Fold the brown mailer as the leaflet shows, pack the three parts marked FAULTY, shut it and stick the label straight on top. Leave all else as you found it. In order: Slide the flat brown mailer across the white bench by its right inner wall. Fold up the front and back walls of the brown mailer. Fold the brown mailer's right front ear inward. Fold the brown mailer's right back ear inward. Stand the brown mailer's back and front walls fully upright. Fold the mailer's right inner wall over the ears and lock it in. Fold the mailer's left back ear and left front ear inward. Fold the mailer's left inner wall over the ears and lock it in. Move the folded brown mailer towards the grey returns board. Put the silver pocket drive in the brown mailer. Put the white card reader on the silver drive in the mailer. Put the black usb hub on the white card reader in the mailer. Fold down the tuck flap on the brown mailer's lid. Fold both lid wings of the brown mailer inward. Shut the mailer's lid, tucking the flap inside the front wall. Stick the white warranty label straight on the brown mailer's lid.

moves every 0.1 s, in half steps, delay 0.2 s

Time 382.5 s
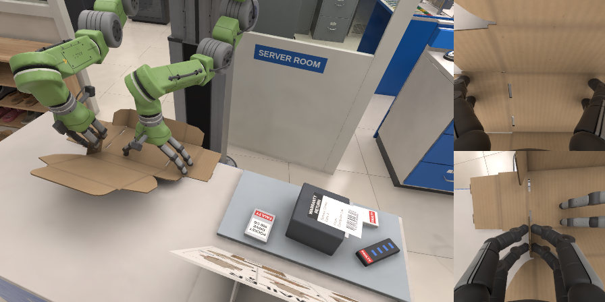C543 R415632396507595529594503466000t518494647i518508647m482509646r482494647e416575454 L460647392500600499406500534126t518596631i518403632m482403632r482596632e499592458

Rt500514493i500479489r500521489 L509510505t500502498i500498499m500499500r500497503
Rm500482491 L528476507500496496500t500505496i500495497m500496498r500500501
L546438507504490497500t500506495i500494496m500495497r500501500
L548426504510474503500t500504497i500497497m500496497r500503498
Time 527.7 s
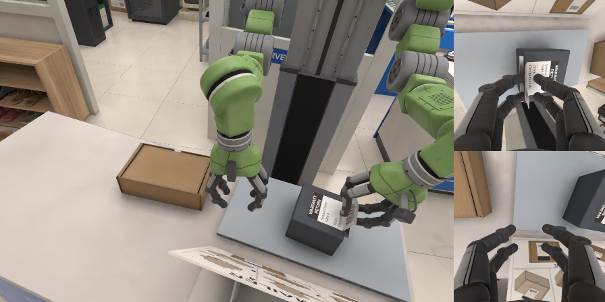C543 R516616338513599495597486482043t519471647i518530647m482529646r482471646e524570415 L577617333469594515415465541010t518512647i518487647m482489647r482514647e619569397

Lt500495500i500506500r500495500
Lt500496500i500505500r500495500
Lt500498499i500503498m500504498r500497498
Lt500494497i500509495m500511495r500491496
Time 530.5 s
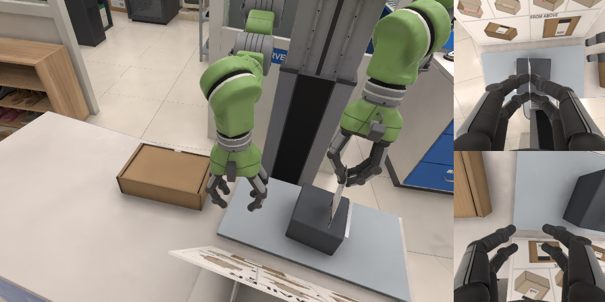C543 R516616338513599495597486482043t519471647i518530647m482529646r482471646e524570415 L567595338492597478410502543000t518506646i518494646m482496646r482507646e614565409

B500469500
B499460500
B499453500
B499447500
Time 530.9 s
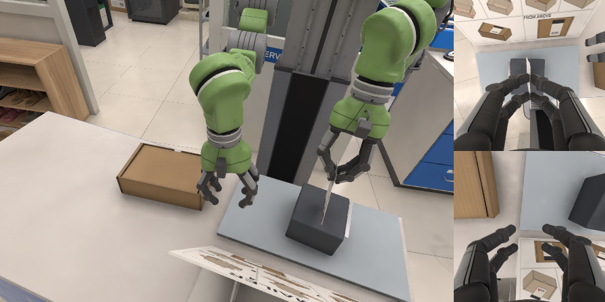C543 R508616341513599495597487482043t519471647i518530647m482529646r482471646e512570419 L558595341492597478410502543000t518506646i518494646m482496646r482507646e603565413

B500442500
B500439500
B500437500
B499436500
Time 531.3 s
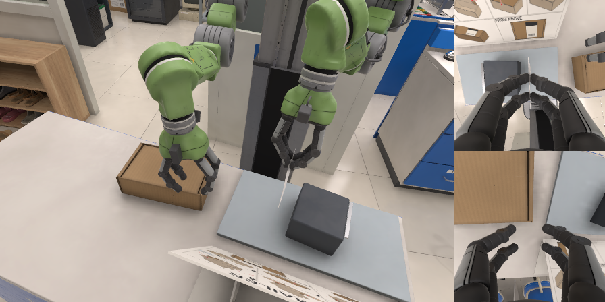C543 R483616350513599495597486482043t519471647i518530647m482529646r482471646e490570427 L533595351492597478410502543000t518506646i518494646m482496646r482507646e581565421

B499435500
B499437500
B499440500
B499445500
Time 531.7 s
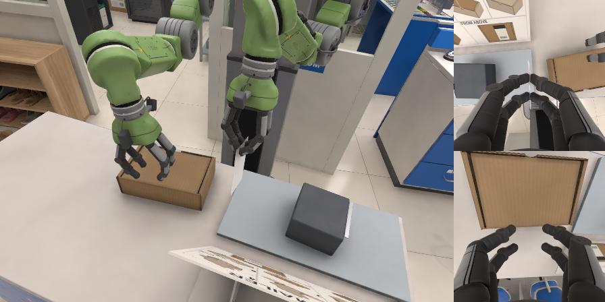C543 R460616358513599495597486482043t519471647i518530647m482529646r482471646e465570436 L511595359492597478410502543000t518506646i518494646m482496646r482507646e556565430

B500451500
B500458500
B500466500
B500473500
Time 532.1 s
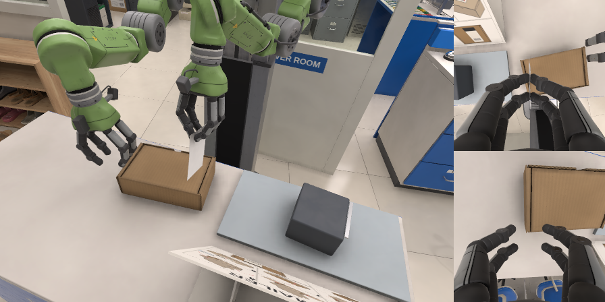C543 R437616367514599495597486482043t519471647i518530647m482529646r482471646e445570443 L487595367492597477410503543000t518506646i518494646m482496646r482507646e536565437

B500482500
B500492500
hold
hold
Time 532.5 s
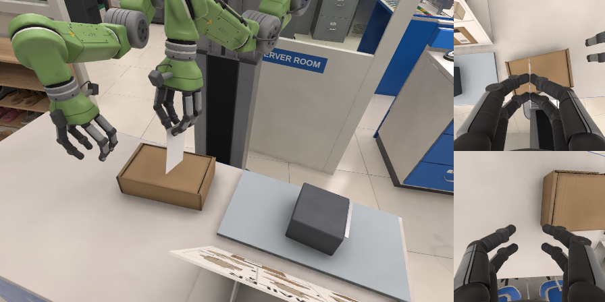C543 R429616369514599495597486482043t519471647i518530647m482529646r482471646e438570446 L480595370492597477410503543000t518506646i518494646m482496646r482507646e528565440

hold
hold
hold
R531498494500488500500t500503500i500498500m500499500r500501500 L492500510500480504500
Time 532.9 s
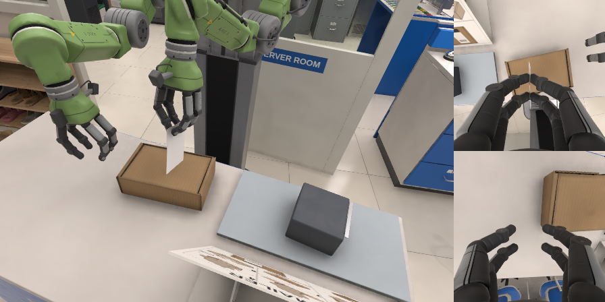C543 R431616369513599495597486482043t519471647i518530647m482529646r482471646e438570446 L481595369492597478410502543000t518506646i518494646m482496646r482507646e529565440

R561496485500480500500t500506500i500495500m500495500r500505500 L491502513499462511500
R552496488500484500500i500495500 L494502515499452513500
R523496496i500495500m500495500r500504500 L496502516500452516500
R504498500500498500500t500506498i500492498m500492498r500507498 L493502517500452516500
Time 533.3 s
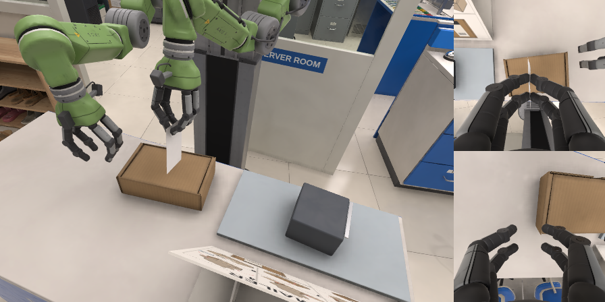C543 R437616367514599496599486490036t519475647i518527647m482527646r482474646e441569444 L479596371492597476404498527000t518506646i518494646m482496646r482507646e529568441

R499498502t500501500i500498500m500499500r500501500 L490502515498454515500
R498498504 L489502517498454517500
Ri500502501 L490504518498454517500
Rt500499500 L493504517497454519500
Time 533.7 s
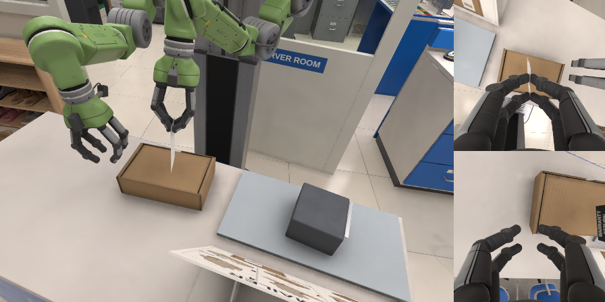C543 R439615366513599497599486492026t519479646i518521646m482521646r482478646e441569444 L478596374489595472401487493000t518506646i518494646m482496646r482507646e530572444

L491502516496456520500
L493502517495456522500
L493502517495456522500
L493504517494456524500
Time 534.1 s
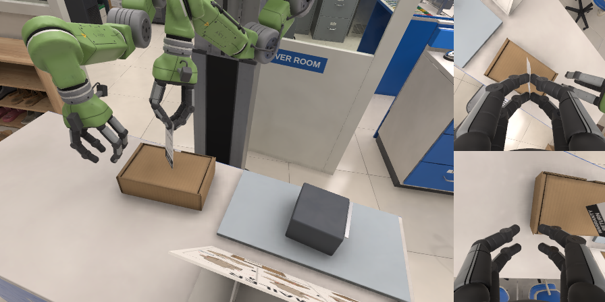C543 R439615367514599497599486492029t519477647i518522647m482523646r482477646e441569444 L475597377486592464413471459000t518506646i518494646m482496646r482507646e532577447

L491504516493458526500
L491504516492460527500
L491504516492460527500
L493504517491462529500i500514493m500516492
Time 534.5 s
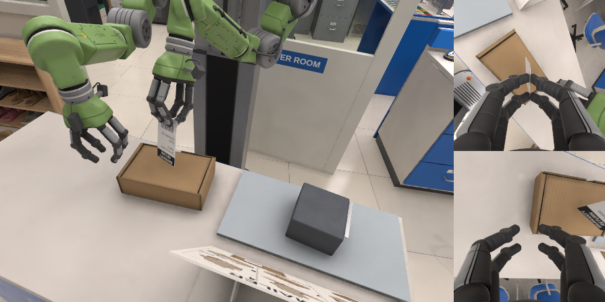C543 R439615367514599497599486492029t519477647i518522647m482523646r482477646e441569444 L474598380482587454436454438000t518506646i518494646m482496646r482507646e536582451

L493504517490464531500
L492508514484464532500
L491514509479466530500
L492524498470474525500
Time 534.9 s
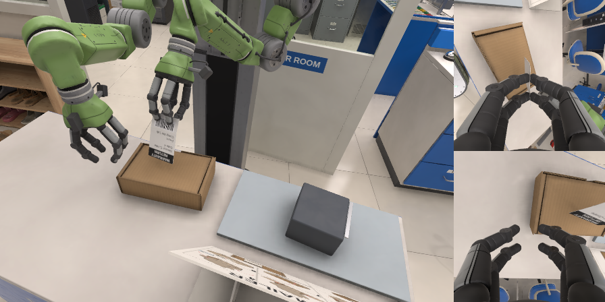C543 R439615367514599497599486492029t519477647i518522647m482523646r482477646e441569444 L472599382478578442466438429000t518506646i518494646m482496646r482507646e542586456

L491530488462482520500
L492534482456488514500
L492534482454494509500
L495522488469498506500
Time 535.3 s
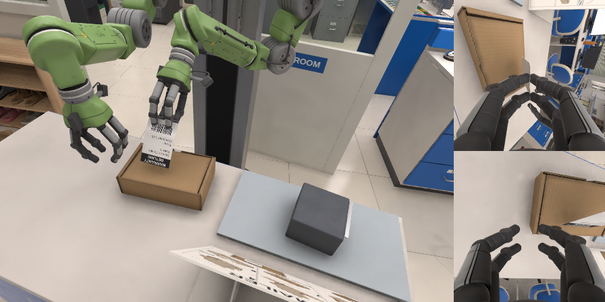C543 R439615367514599497599486492029t519477647i518522647m482523646r482477646e441569444 L470604379478558421486418444000t518506646i518494646m482496646r482507646e551590460

hold
L499500502
L501500503
L501502503
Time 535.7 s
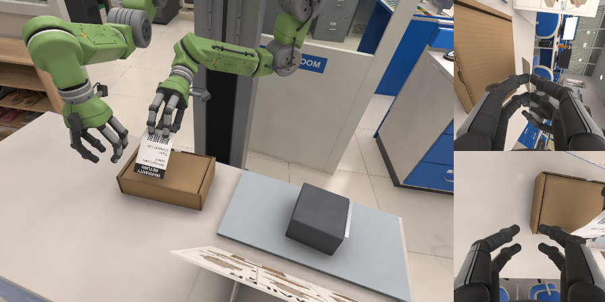C543 R439615367514599497599486492029t519477647i518522647m482523646r482477646e441569444 L469607377477546414489411456000t518506646i518494646m482496646r482507646e553591461

L500512504500496500500
L498526508498492499500
L496532507498492499500
R506500501 L499532506500494500500
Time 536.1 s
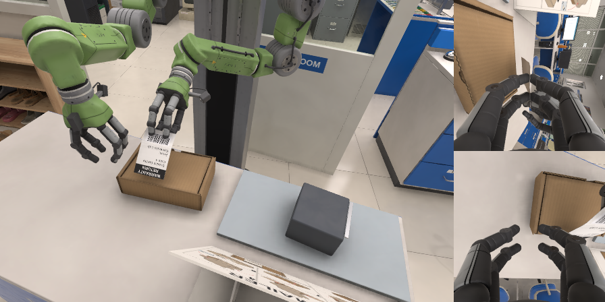C543 R439615367514599497599486492029t519477647i518522647m482523646r482477646e441569444 L469609378479546414489411455000t518506646i518494646m482496646r482507646e553591460

R535500494502506505500 L501528510503498499500
R569500488501510510500 L503526515504500500500
R588500485502512513500 L505524516507500499500
R591502484505512512500 L506526515513500498500
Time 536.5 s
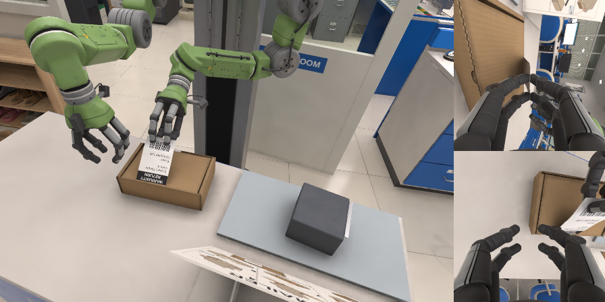C543 R445616365510599497599490488029t519477647i518522647m482523646r482477646e444569442 L468616380482547413490412454000t518506646i518494646m482496646r482507646e553591460

R587506487505510512500 L504526514518500496500
R578510491503510511500 L500524512521500495500
R551524499 L498514508515500497500
R523534508 L500504504
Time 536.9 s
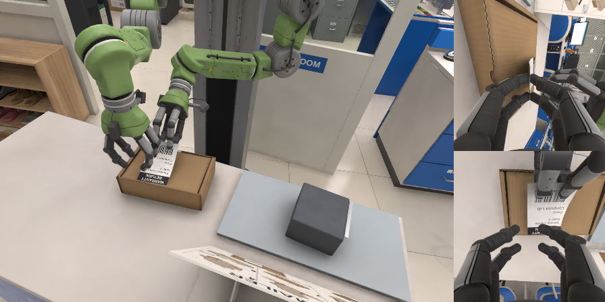C543 R463617362501600500598499480029t519477647i518522647m482523646r482477646e453568438 L469622382483557419489418445000t518506646i518494646m482496646r482507646e552591460

R506538510
R500534509
R498528504
R499524502
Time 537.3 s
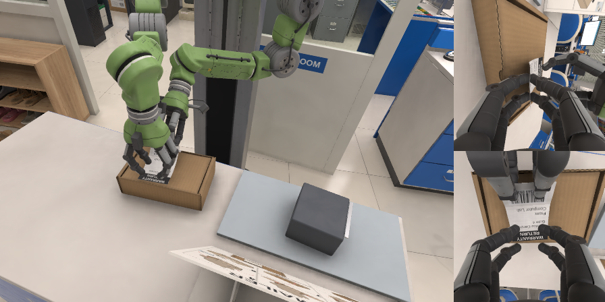C543 R466625363500600500598500479029t519477647i518522647m482523646r482477646e454571439 L469622383483559421488419442000t518506646i518494646m482496646r482507646e552591460

R500514500500502500500
R500512504i500501500
R499512506500500500500
Rr500500501
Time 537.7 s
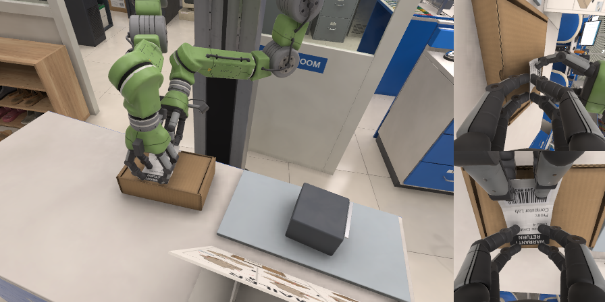C543 R466626363500600500598500479029t519477646i518522646m482523646r482477646e454571439 L469623383484559421488419442000t518506646i518494646m482496647r482507646e551591460

hold
Rm500500501 Lt500492496i500511495m500512494r500489495
Ri500502501 Lt500497498i500504498m500504498r500496498
Rt499499501r500499501 Lt500501500i500499500m500499500r500501500
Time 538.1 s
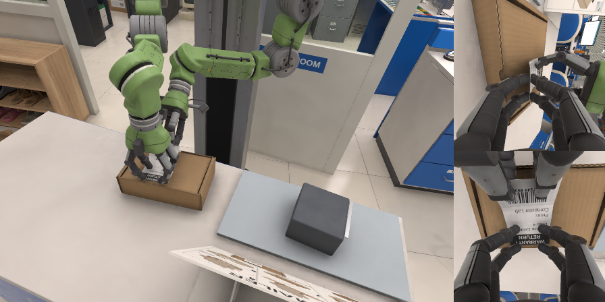C543 R466626363500600499598500479029t519478646i518522646m482523646r482477646e454571439 L469623383483559421488419442000t518506646i518494646m482496647r482507646e551591460

Lt500501500i500499500m500499500r500501500
Lt500502500i500498500m500498500r500502500
Rt500498501 Lt500502500i500498500m500498500r500502500
Lt500505500i500494500m500493500r500506500
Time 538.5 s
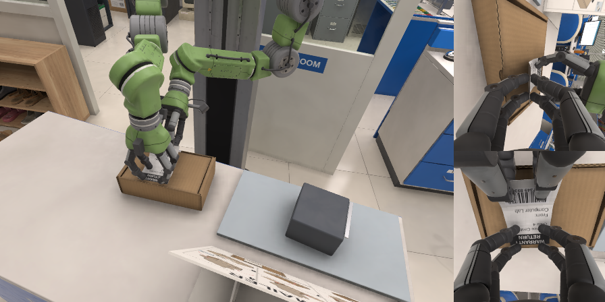C543 R466626363500600499598500479029t518478647i518523647m482523647r482477647e454571439 L469622383483559421488419442000t518508646i518492647m482494647r482508646e551591460

Lt500508500i500492500m500488499r500508500
Li500493500m500488498r500506500
Lm500491498
hold
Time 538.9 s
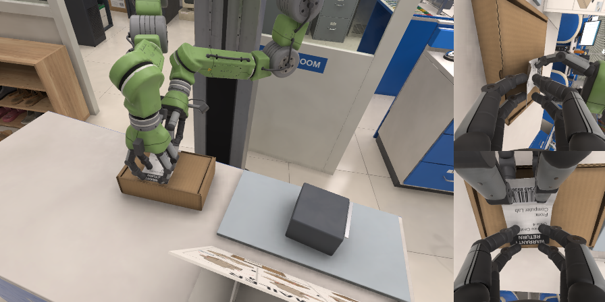C543 R466626363500600499598500479029t518477647i518523647m482523647r482477647e454571439 L470622383483559421488419442012t518514646i518486646m482484647r482515646e551591460

Rt501498500
Lm500499500
hold
Lm500500501
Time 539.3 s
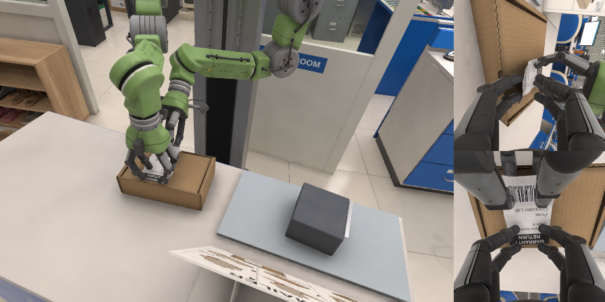C543 R466626363500600499598500479030t518477647i518523647m482522647r482477647e454571439 L470622382484559421488419442017t518517646i518483647m482480646r482516646e551591460

L500500504m500501500
L504496514
Rm500501501 L510494524m500502500
Rt499500501 L518492542m500502500
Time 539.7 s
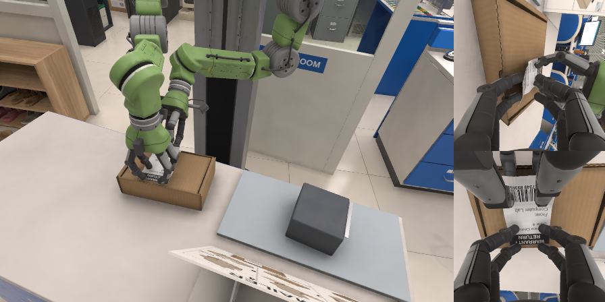C543 R466626363500600499598500479031t519476647i518523647m482522647r482477647e454572439 L470622383484559421488419442017t518517646i518483647m482480647r482516646e552591460

Rt499501500i500501500m500502501 L532490554
Rm500503501 L561484543501500498500m500502500
Rr500498501 L584480526503500499500m500501500
Rm500503500 L562486512
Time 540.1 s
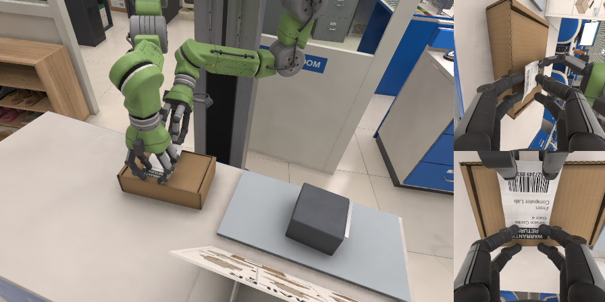C543 R466627363500600499598500479031t518477647i518524647m482522647r482478646e454572439 L477620392484559421488419442017t518517646i518483647m482482647r482516646e561589461

Rr500497501 L526494503
hold
Ri500501500 L497500501
R499508506t501501500i500501500m500502501 L504498500t500503500i500497500m500497500r500504500
